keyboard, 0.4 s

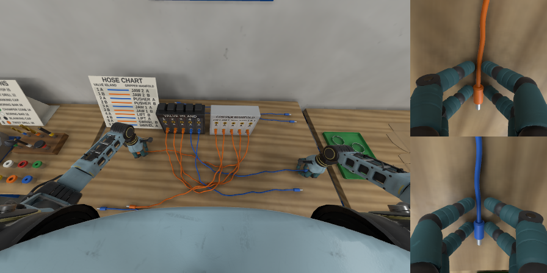R 516 711 212, 1 100 0, 5 0 100, 10, tips 19 -12 131, 19 14 131, -19 15 131, -19 -14 131. L -351 710 317, 0 100 0, 20 0 -98, 7, tips 19 11 131, 19 -13 131, -19 -15 132, -19 14 131. Base. Head 0 60. Camera 1576, 0 86 51, 100 0 0

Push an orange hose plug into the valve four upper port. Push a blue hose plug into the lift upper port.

R> x10 thumb 0 12 -6 index 0 -18 -9 middle 0 -17 -10 ring 0 17 -10 L> x7 thumb 0 -20 -12 index 0 29 -18 middle 0 30 -19 ring 0 -33 -20
